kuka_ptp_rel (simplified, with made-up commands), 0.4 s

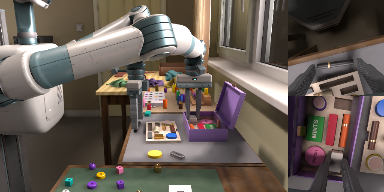R joints 107 4 -107 76 110 -80 -21, 647 54 773, 0 0 -100, -100 4 0, 26. L joints 120 18 -113 126 107 -64 90, 429 35 764, 0 0 -100, 16 99 0, 99. Torso joints 454. Base. Camera 466 -917 1091, -1 97 -23, 100 1 -2

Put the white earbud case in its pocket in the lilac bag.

R: PTP_REL {A1 0.01, A2 0.20, A3 0.00, A4 0.27, A5 -0.05, A6 0.03, A7 0.06}
R: GRIP(19.4)
L: PTP_REL {A1 -0.07, A2 -0.22, A3 0.01, A4 -0.03, A5 -0.07, A6 0.08, A7 0.21}
